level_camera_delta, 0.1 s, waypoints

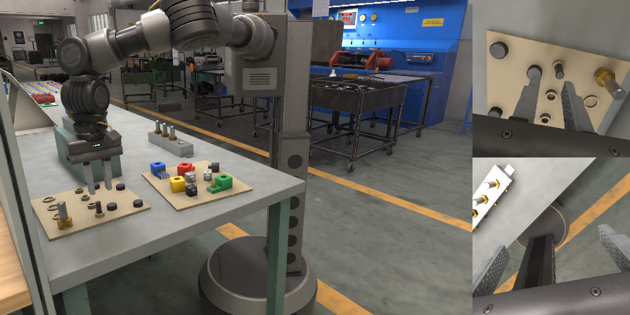R -254 90 1479, 0 100 0, -13 0 99, 110. L -316 322 710, 0 100 1, -78 1 -62, 27. Base. Camera 1253, 0 33 94, 100 0 0

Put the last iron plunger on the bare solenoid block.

R500499500 L494500490499491500500 B500500500
